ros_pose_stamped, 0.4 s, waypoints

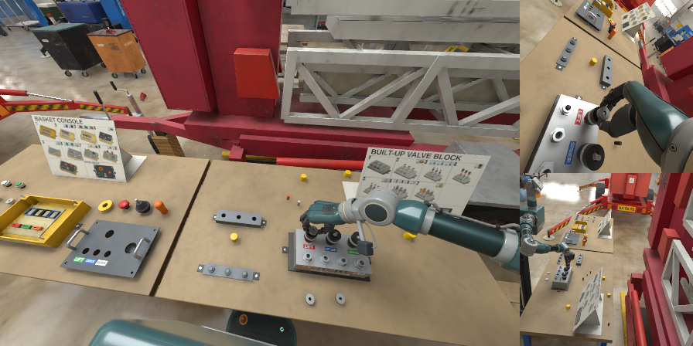R 390 -116 149, 0 0 -100, 20 98 0, 20, tips 14 28 124, 24 64 125, 7 64 125, -10 41 57, -22 41 52. Base. Camera 130 10 698, 64 13 -76, 19 -98 0
pose: {position: {x: 0.3897, y: -0.1163, z: 0.1490}, orientation: {x: -0.099, y: -0.995, z: -0.001, w: 0.000}}
gripper: {position: 0.0202}
thumb: {thumb_x: 0.0142, thumb_y: 0.0283, thumb_z: 0.1241}
index: {index_x: 0.0237, index_y: 0.0635, index_z: 0.1253}
middle: {middle_x: 0.0068, middle_y: 0.0635, middle_z: 0.1248}
ring: {ring_x: -0.0100, ring_y: 0.0409, ring_z: 0.0570}
little: {little_x: -0.0217, little_y: 0.0410, little_z: 0.0521}
base: {forward: 0.0000, left: 0.0000, turn_left: 0.000}

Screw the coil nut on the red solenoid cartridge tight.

pose: {position: {x: 0.3885, y: -0.1151, z: 0.1500}, orientation: {x: -0.003, y: -1.000, z: -0.003, w: 0.000}}
gripper: {position: 0.0232}
thumb: {thumb_x: 0.0144, thumb_y: 0.0263, thumb_z: 0.1241}
index: {index_x: 0.0237, index_y: 0.0648, index_z: 0.1253}
middle: {middle_x: 0.0066, middle_y: 0.0646, middle_z: 0.1248}
ring: {ring_x: -0.0099, ring_y: 0.0412, ring_z: 0.0578}
little: {little_x: -0.0214, little_y: 0.0410, little_z: 0.0521}
base: {forward: 0.0004, left: 0.0006, turn_left: 0.000}
